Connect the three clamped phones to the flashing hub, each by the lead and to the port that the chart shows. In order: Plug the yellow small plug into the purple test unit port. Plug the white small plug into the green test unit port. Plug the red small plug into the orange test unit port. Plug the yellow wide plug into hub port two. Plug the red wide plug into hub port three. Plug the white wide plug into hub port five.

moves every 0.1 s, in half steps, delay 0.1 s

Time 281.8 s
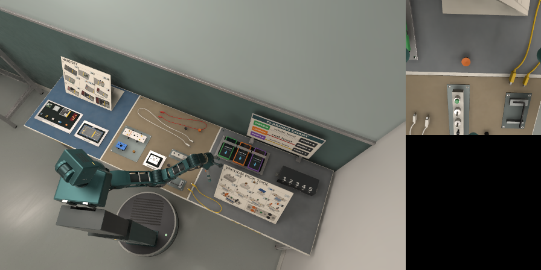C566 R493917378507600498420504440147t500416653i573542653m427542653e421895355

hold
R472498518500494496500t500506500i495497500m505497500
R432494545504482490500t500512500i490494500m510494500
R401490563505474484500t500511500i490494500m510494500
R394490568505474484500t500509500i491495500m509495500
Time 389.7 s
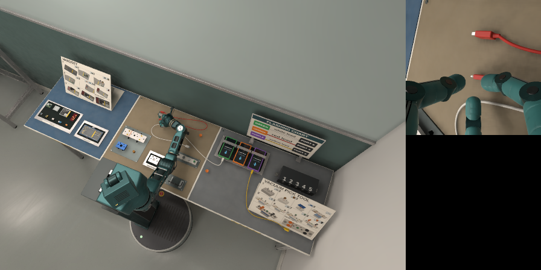C566 R410951480447570547553571453021t500481652i517510652m484510653e429923382

R479530515
R486522510
R492514505
R494510501
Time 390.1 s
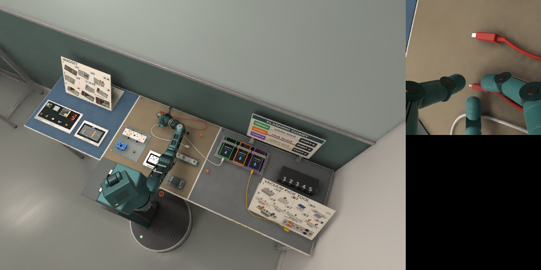C566 R407956483445570545554571455021t500481652i516510652m483510653e428917387

R498504503
Rt500503500i498499500m503498500
Rt500505500i496498500m505497500
R501502498
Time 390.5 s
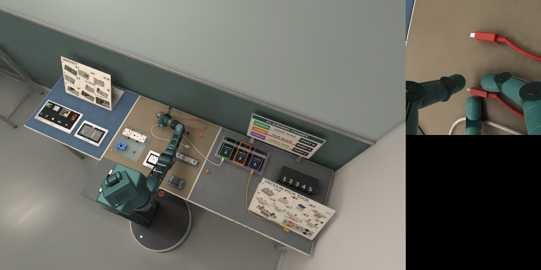C566 R406958483445570545554571455021t500481652i516509652m484509653e428915388

R502502497t500505500i496498500m505497500
R504502498t500505500i496498500m505497500
Rt500505500i501500500m501500499
Rt500505500
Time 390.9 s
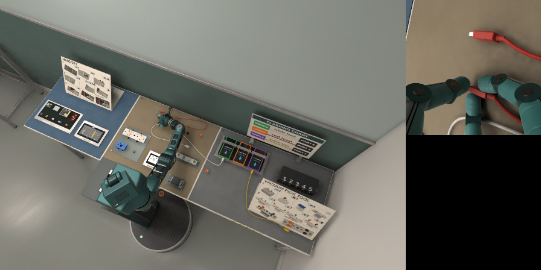C566 R406958483445570545554571455010t500488652i513507653m489507653e428916388

Rt500505500
Rt500505500
Rt500502498i496498498m504498498
Rt500504497i493496497m508495497
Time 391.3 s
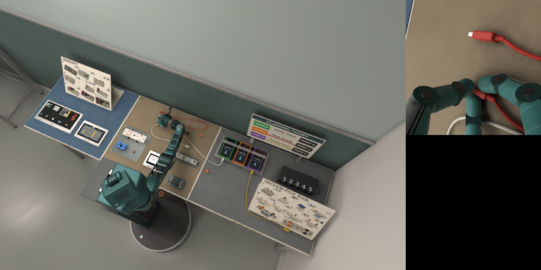C566 R406958483445570545554571455007t500493653i514508652m488507652e428916388

hold
R500498500t500505498i493496497m508496497
R500496500t500505497i492496496m508495495
R499492502t500505497i491495495m509494494
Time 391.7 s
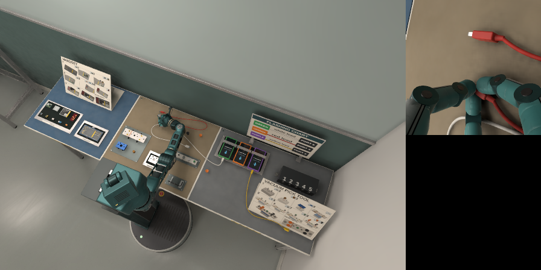C566 R406958483445570545554571455003t500494651i511507652m490506652e428916388

R501486503t500505497i490494495m511494493
R503480507i489494494m511493493
R505472510t500505497i488493493m512493492
R506468513t500506497m513492492
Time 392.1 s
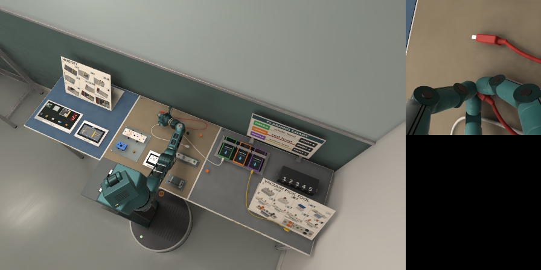C566 R407956484445570545554571455001t500496650i511506651m491505652e428915388

R506468513i487492493
R505480508m514492491
Ri487492492
Rt500506497m515491490
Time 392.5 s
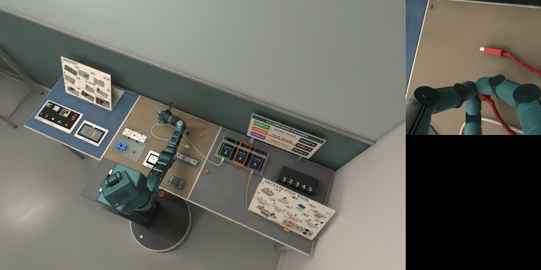C566 R408950486445570545554571455001t500496650i510506651m491505652e429911390

Ri486492492
R500496500i486491491m516490489
R508478503502504501500t500506496
R517456506502508504500i485491490
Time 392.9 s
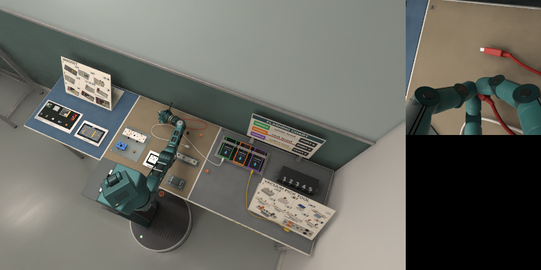C566 R408949486445570545554571455000t500497650i510506651m491505652e429911390

R527434510504512505500t500507496m517490488
R535418512506516506500i484491490m518489488
R542404512507518507500
R543390510509518508500i483490489m518489487
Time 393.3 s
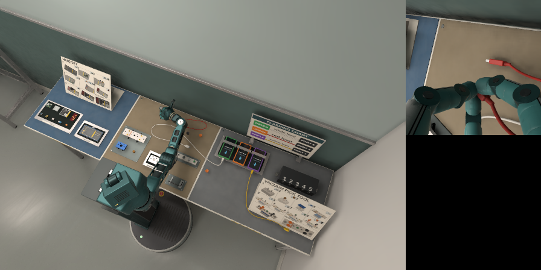C566 R413937489447567552548574453000t500497650i510506651m491505651e431914388

R545382507511518509500
R547380501511516509500
R545382495511514509500
R543380492513512510500
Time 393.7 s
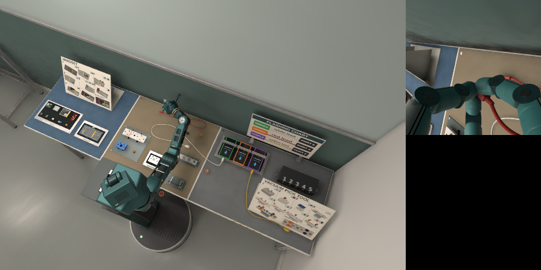C566 R423912490450560563537580453000t500497650i510506651m491505651e435912388

R540380489514510508500m519489487
R538380488514508508500t500506497
R529378488514504508500m519489486
R518376490513504510500
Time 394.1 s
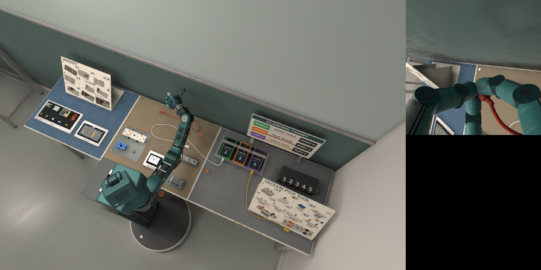C566 R432886489452551572528586458000t500497650i510506651m491505651e440906389

R503374495513502510500
R489376498514500508500
R475378503514498508500
R465380507514496508500
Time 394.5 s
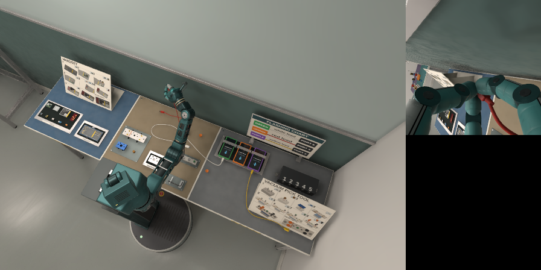C566 R433859487450540576522591466000t500497650i510506651m491505651e444895392

R458380507514496508500
R455382507514496508500m519488486
R453382508514494508500
R454386509513494510500t500505497
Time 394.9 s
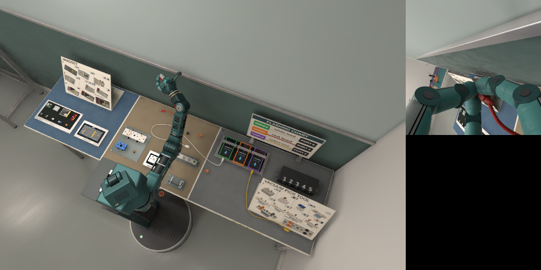C566 R425833489445530578517595475000t500497650i510506651m491505651e441880397

R460402508511496509500m519488486
R468422506510498506500m519488486
R476440504508498505500m519488486
R483454504
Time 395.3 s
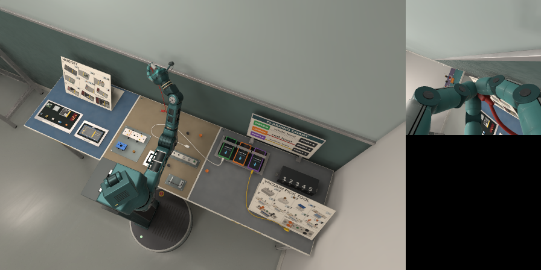C566 R416812491441520578512598484000t500497650i510506651m491505651e437865400

R492474502503500502500
Rt500505498
Rm520488485
hold
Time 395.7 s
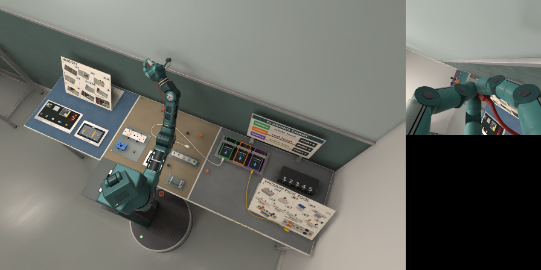C566 R414806491440517578510599486000t500497650i510506651m491505651e435861400

hold
R498494499i482490488
R498486499m520488485e500484500
R498476499m520488485e500474500
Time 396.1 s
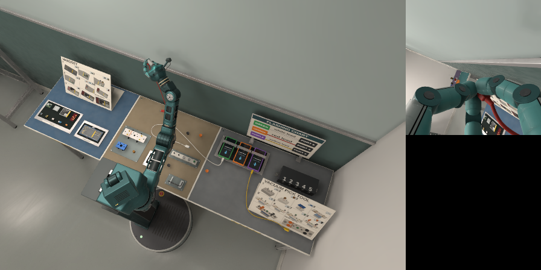C566 R414805491440517578510599486000t500497651i510506651m491505651e435860400

R501466498e502464501
R501456498e503456499
R500456500e500456500
R500460500e500458500
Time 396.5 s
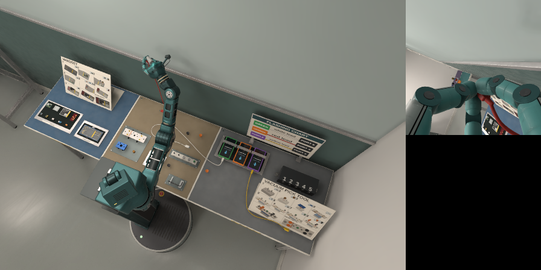C566 R414798491440517578510599487000t500497651i510506651m491505651e435853400

R500466500e502464501
R500466500e502466501
R500458500e500458500
R498462499e502462501
